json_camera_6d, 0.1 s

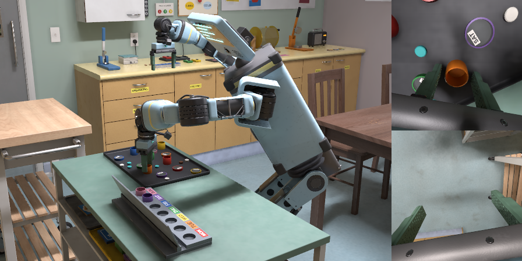R -164 -322 2298, -1 96 29, -80 17 -57, 110. L -194 144 1814, -1 96 29, -24 28 -93, 50. Base. Camera 702, 0 -96 -29
{"right": {"position": [-0.164, -0.322, 2.298], "rotation": [0.598, 0.237, -0.765, -0.801, 0.170, -0.574], "gripper": 0.110}, "left": {"position": [-0.194, 0.144, 1.814], "rotation": [0.970, 0.080, -0.229, -0.242, 0.279, -0.929], "gripper": 0.050}, "base": [0.000, 0.000, 0.000]}

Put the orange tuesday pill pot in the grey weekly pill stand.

{"right": {"position": [-0.164, -0.322, 2.298], "rotation": [0.598, 0.237, -0.765, -0.801, 0.170, -0.574], "gripper": 0.110}, "left": {"position": [-0.194, 0.144, 1.814], "rotation": [0.970, 0.080, -0.229, -0.242, 0.279, -0.929], "gripper": 0.033}, "base": [0.000, 0.000, 0.000]}
